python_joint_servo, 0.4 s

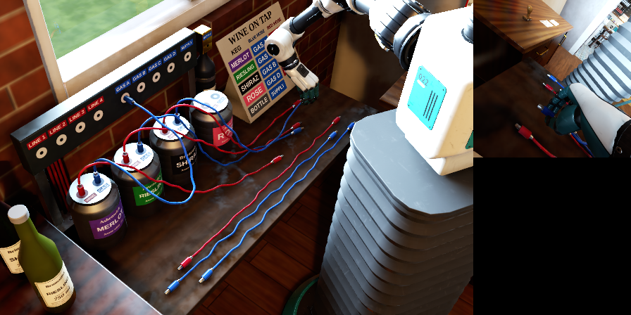R joints -54 72 55 -68 76 1, -12 -588 74, -7 -6 -100, -59 81 0, 10, tips 15 36 124, 21 62 126, 4 61 126, -13 55 122, -28 56 109. Torso joints 452. Base. Camera 710 596 1187, -26 -65 -72, -93 36 1
arm.servo_j([-0.941, 1.252, 0.956, -1.189, 1.332, 0.023])
arm.gripper.move(0.010)
arm.move_thumb(0.015, 0.036, 0.124)
arm.move_index(0.021, 0.062, 0.126)
arm.move_middle(0.004, 0.061, 0.126)
arm.move_ring(-0.013, 0.055, 0.122)
arm.move_little(-0.028, 0.056, 0.109)
torso.move(0.452)
base.move(0.000, 0.000, 0.000)

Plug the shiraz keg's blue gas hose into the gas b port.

arm.servo_j([-0.811, 1.265, 0.902, -1.286, 1.495, -0.038])
arm.gripper.move(0.000)
arm.move_thumb(0.017, 0.054, 0.117)
arm.move_index(0.021, 0.049, 0.122)
arm.move_middle(0.005, 0.054, 0.123)
arm.move_little(-0.027, 0.056, 0.109)
